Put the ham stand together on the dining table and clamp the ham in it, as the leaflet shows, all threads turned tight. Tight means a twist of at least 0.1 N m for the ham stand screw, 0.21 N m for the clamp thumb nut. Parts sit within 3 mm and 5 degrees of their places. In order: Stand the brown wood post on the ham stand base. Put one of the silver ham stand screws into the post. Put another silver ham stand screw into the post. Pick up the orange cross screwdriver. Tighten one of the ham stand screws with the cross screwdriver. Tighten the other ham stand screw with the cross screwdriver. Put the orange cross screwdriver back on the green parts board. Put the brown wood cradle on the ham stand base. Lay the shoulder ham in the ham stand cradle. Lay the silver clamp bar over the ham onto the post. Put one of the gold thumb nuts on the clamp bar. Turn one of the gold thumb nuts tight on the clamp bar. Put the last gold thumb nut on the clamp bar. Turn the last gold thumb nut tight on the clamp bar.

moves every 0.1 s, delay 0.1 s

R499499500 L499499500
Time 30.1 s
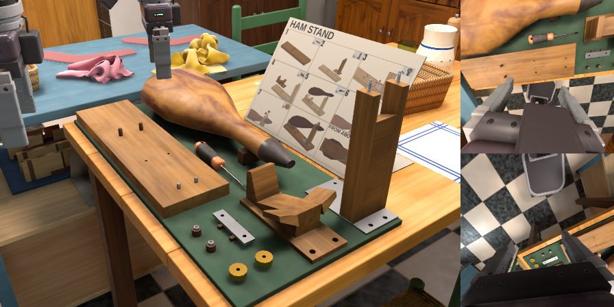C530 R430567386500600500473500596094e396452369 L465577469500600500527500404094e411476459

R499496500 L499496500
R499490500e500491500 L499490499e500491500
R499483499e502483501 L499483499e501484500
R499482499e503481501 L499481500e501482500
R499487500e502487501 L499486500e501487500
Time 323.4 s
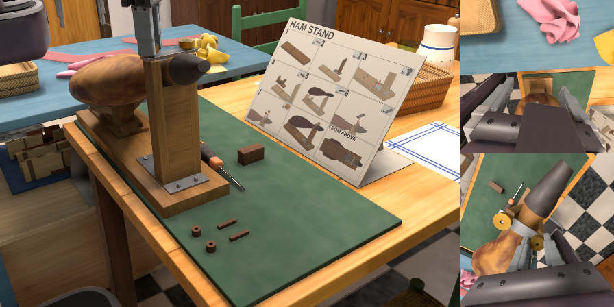C530 R466559444500600500462500407028e440439429 L400577560500600500594500533094e388454538

R499499500500559500500
R499499500500559500500
R499499500500559500500
R499499500499559500500
R499499500499559500500
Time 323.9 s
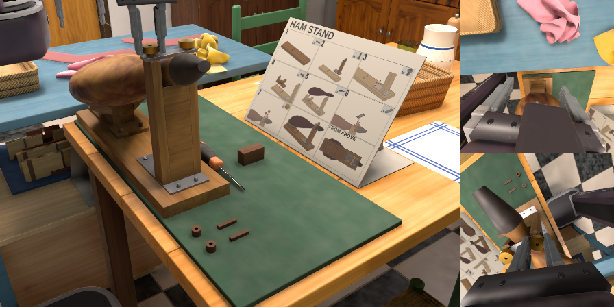C530 R465559444500600499400500504028e440439429 L400577560500600500594500533094e388454538

R499499500500559499500
R500499500500559499500
R500499500500559500500
R500499500500559500500
R500499500500559499500
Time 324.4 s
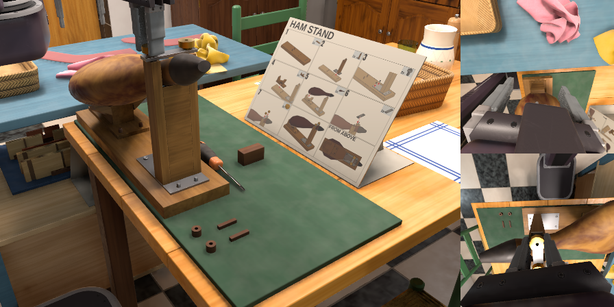C530 R465559444499600500450500587028e440439429 L400577560500600500594500533094e388454538

R500499500500560499500
R500499499500559500500
R500499499500559500500
R500499499499559500500
R500499499499559500500
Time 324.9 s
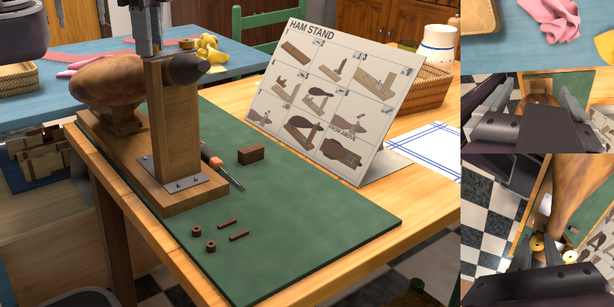C530 R465559444499600500556500583028e440439429 L400577560500600500594500533094e388454538

R500499499500559500500
R500499499500559499500
R500499499500559499500
R500499499500560500500
R499499499500560500500
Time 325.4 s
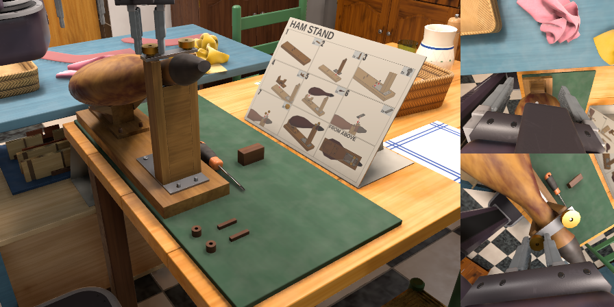C530 R465559444500600501599500486028e440439429 L400577560500600500594500533094e388454538

R499499499499558500500
R499499499499539500500
R499499499500515499500
hold
R499499499500500500500
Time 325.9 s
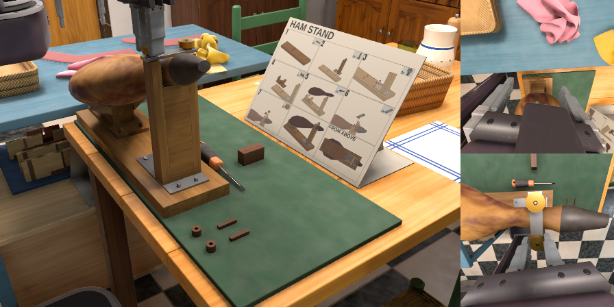C530 R466559444501600501568500426028e440439429 L400577560500600500594500533094e388454538

hold
R499499499500500500510
hold
hold
hold
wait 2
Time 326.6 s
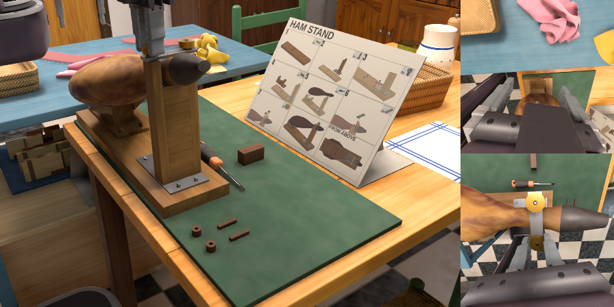C530 R466559444500600500568500426029e440439429 L400577560500600500594500533094e388454538

R499499499500499500500
R500499499500480500500
R500499499500456500500
R500500499500444500500
R499500500500441500500
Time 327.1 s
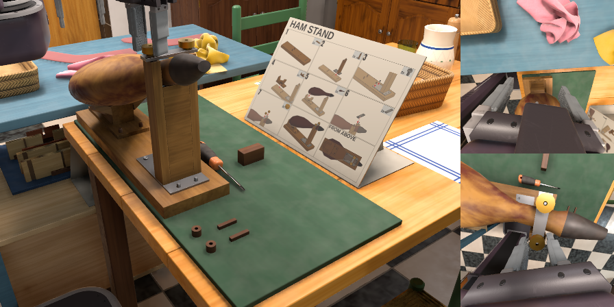C530 R466559444500600500592500461038e440439429 L400577560500600500594500533094e388454538

R499499500500441501500
R499499499500441501500
R500499498501441500500
R499500499501441500500
R499500499500441500500
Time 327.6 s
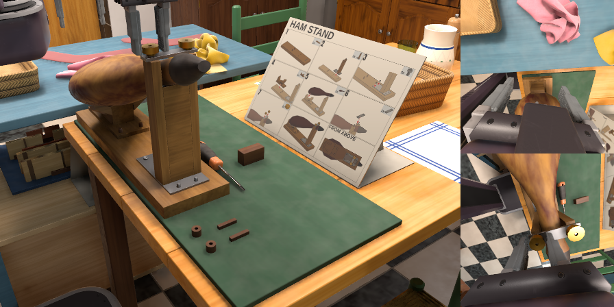C530 R466559444500600500575500566038e440439429 L400577560500600500594500533094e388454538

R499499499500441500500
R500499499500441501500
R500499499500441501500
R499500499500441500500
R499500499500441500500
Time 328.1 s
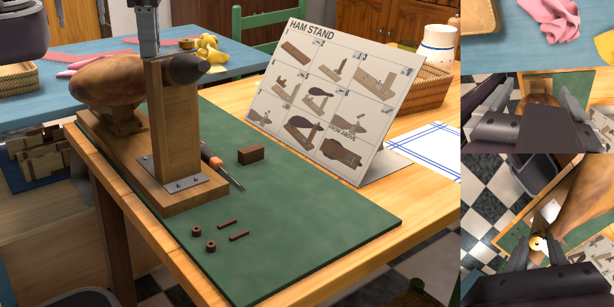C530 R466559444500600500473500596038e440439429 L400577560500600500594500533094e388454538

R499499499500441500500
R500499499500441500500
R500499499500441500500
R500500499500441500500
R499500499500441501500
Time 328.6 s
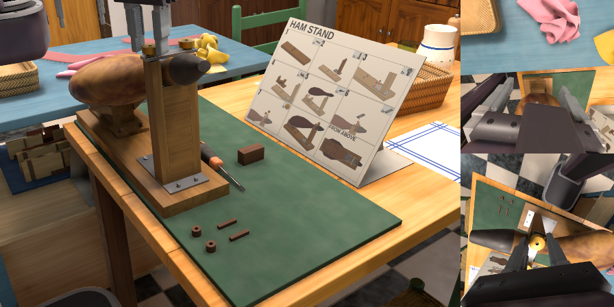C530 R466559444500600499400500507038e440439429 L400577560500600500594500533094e388454538

R499499499500441501500
R500499499501440500500
R500499499501441500500
R499499499500441500500
R499500499500440500500
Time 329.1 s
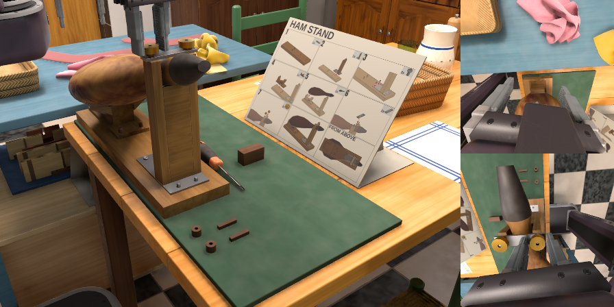C530 R466559444500600500440500420038e440439429 L400577560500600500594500533094e388454538

R500500499501441500500
R500499499501443500500
R499499499500461500500
R499499499500485500462
hold
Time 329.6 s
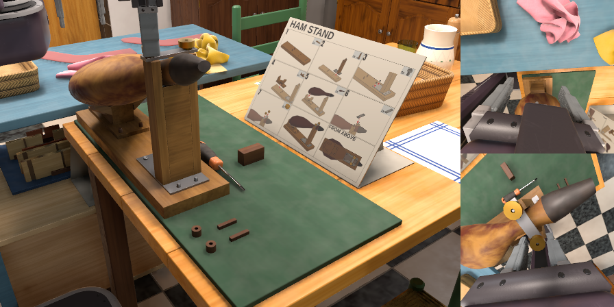C530 R466559444500600500527500404029e440439429 L400577560500600500594500533094e388454538

hold
hold
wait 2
R499500499500501500500
R499500499500520500500
R499500499500544500500
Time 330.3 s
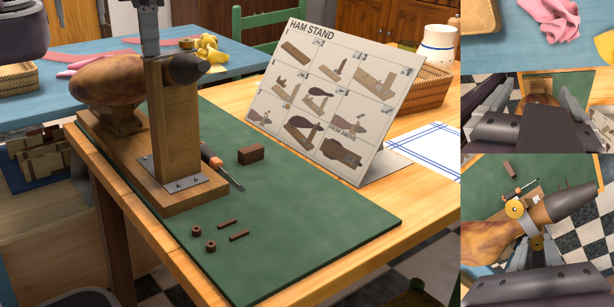C530 R466559444500600500515500401027e440439429 L400577560500600500594500533094e388454538

R499499499500556500500
R499499499500558499500
R499499499500559499500e496502499 Le500500501
R499499499500559500500
R499499499500559500500
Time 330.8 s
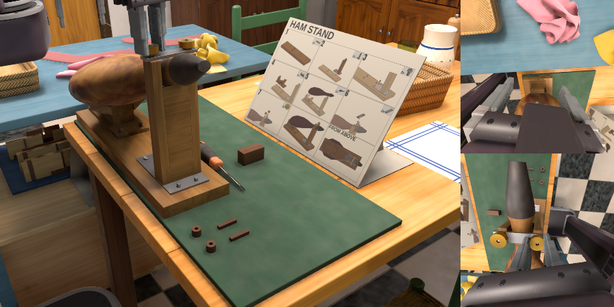C530 R465559444500600500420500440027e439439429 L400577560500600500594500533094e388454538

R499499500499560500500
R499499500499560500500
R499499500500559500500
R499499500500558500500
R499499499500559500500
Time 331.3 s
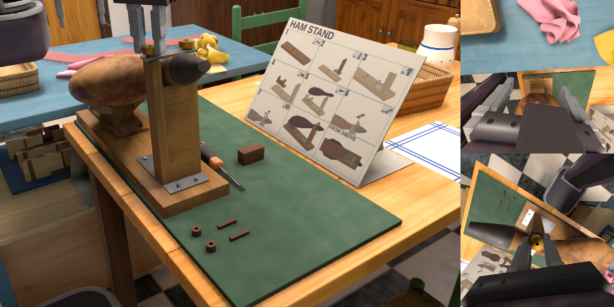C530 R465559444500600500411500546027e440439429 L400577560500600500594500533094e388454538

R500499499500560500500
R500499499499559500500
R500499499499558500500
R500499499499559499500
R500499499499559499500
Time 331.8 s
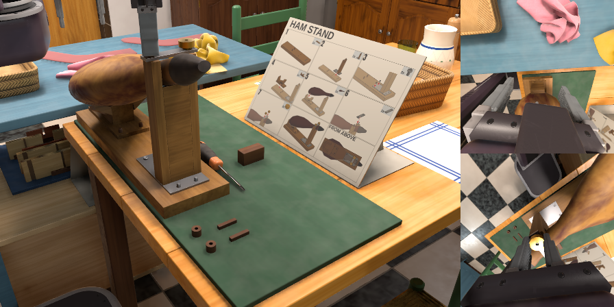C530 R465559444500600500514500599027e440439429 L400577560500600500594500533094e388454538

R500499499499559500500
R500499499500559500500
R500499499499559500500
R500499499499560500500
R500499499500560500500
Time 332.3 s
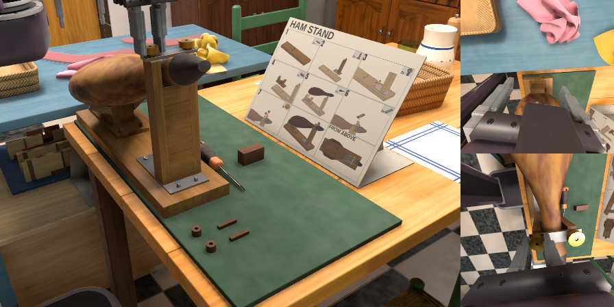C530 R465559444500600500591500541027e440439429 L400577560500600500594500533094e388454538

R499499499500559500500
R499499499500559500500
R499499499500559500500
R499499499499558500500
R499499499499539500500
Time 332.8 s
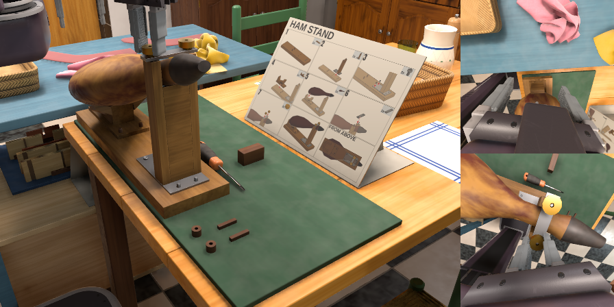C530 R466559444500600501573500431027e440439429 L400577560500600500594500533094e388454538

R499499499500515500500
R499499499500503500500
hold
R499499499500500500511
hold
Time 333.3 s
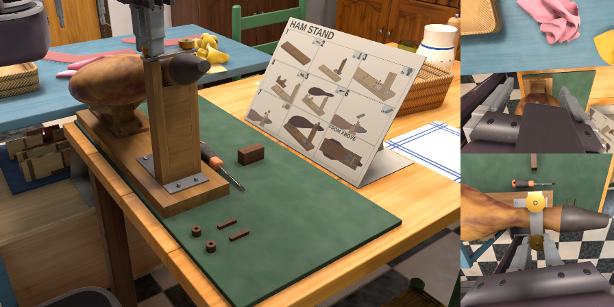C530 R465559444500600501568500427036e440439429 L400577560500600500594500533094e388454538

hold
hold
R500499499500498500500
R500499499500480500500
R500499499500457500500
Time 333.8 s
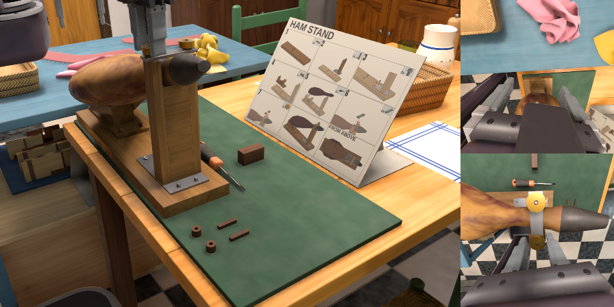C530 R466559444500600500582500443038e440439429 L400577560500600500594500533094e388454538

R499499500500444500500
R499500500500441500500
R499500499501441500500
R499499499501441501500
R500499499500442500500
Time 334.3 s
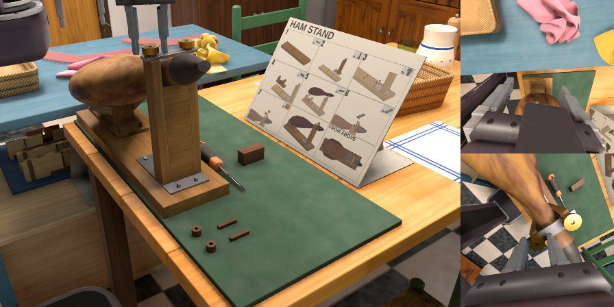C530 R465559444500600500588500548038e440439429 L400577560500600500594500533094e388454538

R500500499500441500500
R499500499500441500500
R499499499500442500500
R499499499500441501500
R499499499500441501500
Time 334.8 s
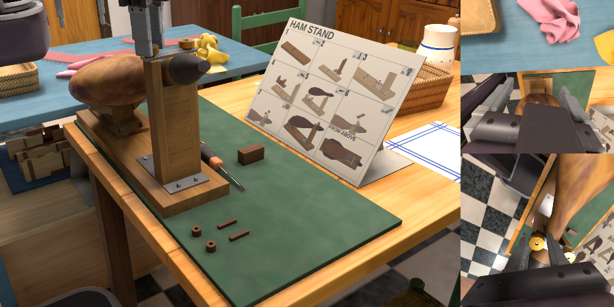C530 R465559444500600500507500600038e440439429 L400577560500600500594500533094e388454538

R500500498500441500500
R499500498500441500500
R499499499500441500500
R500499499500441500500
R500499499500441501500
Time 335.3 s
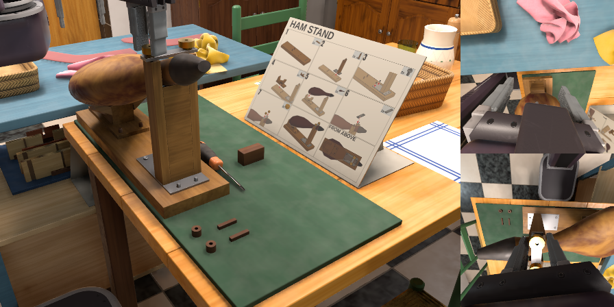C530 R465559444500600499413500550038e440439429 L400577560500600500594500533094e388454538

R499500499500441501500
R499500499501441500500
R500499499501441500500
R500499499500441500500
R499500499500441500500
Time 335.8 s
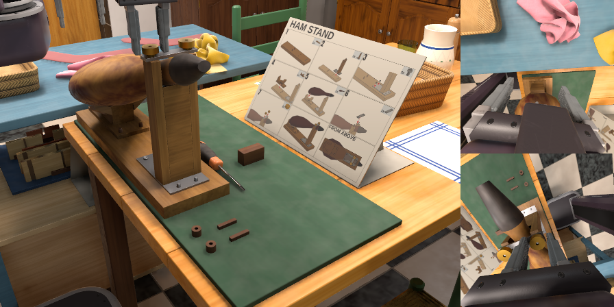C530 R466559444500600500417500444038e440439429 L400577560500600500594500533094e388454538

R499500499500441500500
R500499499501441500500
R500499499501441500500
R499499499500443500500
R499499499500461500500
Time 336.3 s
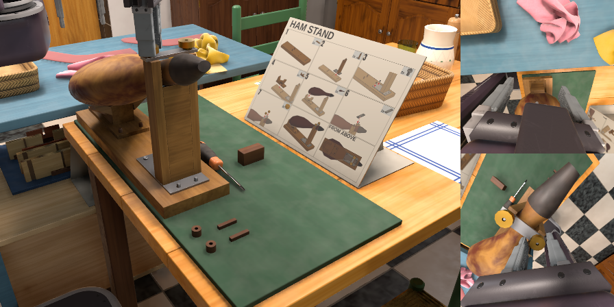C530 R466559444500600500513500401038e440439429 L400577560500600500594500533094e388454538

R499499499500484500462
hold
hold
hold
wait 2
R499500499500525500500
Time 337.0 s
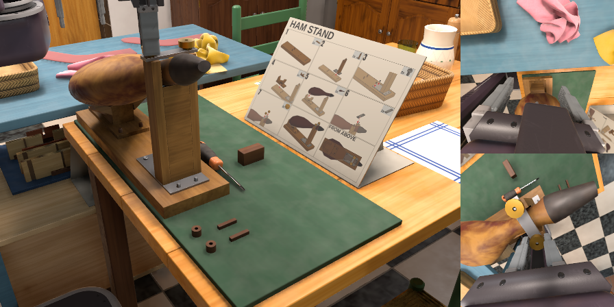C530 R465559444500600500527500404029e440439429 L400577560500600500594500533094e388454538

R499500499500550500500
R499500499500559499500
R499500499500559499500
R499500499500559500500
R499500499500559500500
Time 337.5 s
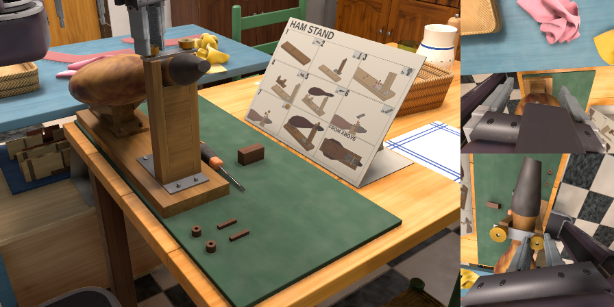C530 R465559444500600500423500436029e440439429 L400577560500600500594500533094e388454538

R499500499500559500500
R499500499500560500500
R499500499500559500500
R499500499500559500500
R499500499500559500500
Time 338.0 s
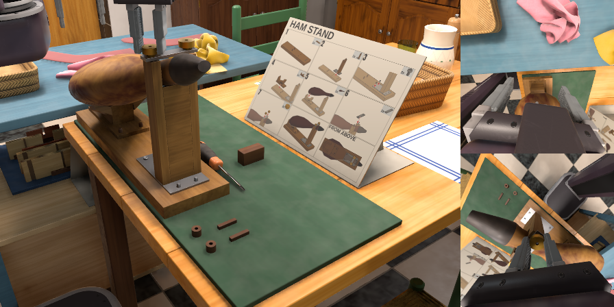C530 R465559444500600500405500531029e440439429 L400577560500600500594500533094e388454538

R499499499500559500500
R499499499499560500500
R499499499499559500500
R499499499500559499500
R499499499500559499500
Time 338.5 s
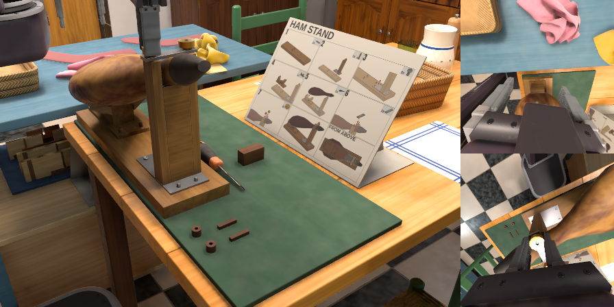C530 R465559444500600500497500600029e440439429 L400577560500600500594500533094e388454538

R500499499500559500500
R499499499500559500500
R499499499499559500500
R500499499499559500500
R500499499499559500500
